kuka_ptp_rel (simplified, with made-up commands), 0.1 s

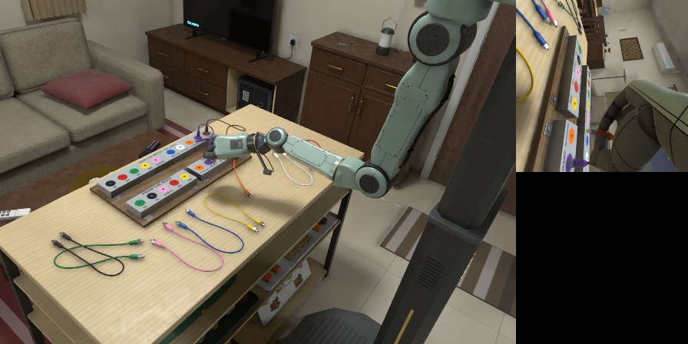R joints -1 0 90 48 -33 -103, 672 91 119, 75 -14 -64, 39 88 27, 0, tips 23 41 129, 25 66 131, 8 54 76, -14 52 67. Torso joints 775. Base. Camera -179 964 931, 49 -65 -58, -76 -64 9

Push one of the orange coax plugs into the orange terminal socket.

PTP_REL {A1 -1.17, A2 0.58, A3 -1.41, A4 0.68, A5 2.24, A6 -4.36}
GRIP(0.3)
SET_index({index_x -0.1, index_y 1.1, index_z 0.1})
